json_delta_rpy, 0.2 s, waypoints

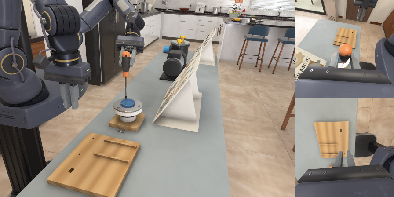R 339 -285 202, -1 0 -100, -100 0 1, 13. L 408 22 245, 5 -77 -63, -100 -7 0, 32. Base. Camera 649 -769 486, -16 89 -43, 98 20 5

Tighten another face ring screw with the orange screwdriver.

{"right": {"position": {"x": 0.1, "y": 0.1, "z": 0.1}}, "left": {"position": {"x": 0.0, "y": -0.3, "z": -3.7}, "rotation": {"roll": 0.0, "pitch": 0.1, "yaw": -9.5}, "grip": 0.21}, "base": {"forward": 0.0, "left": 0.1, "turn_left": 0.0}}
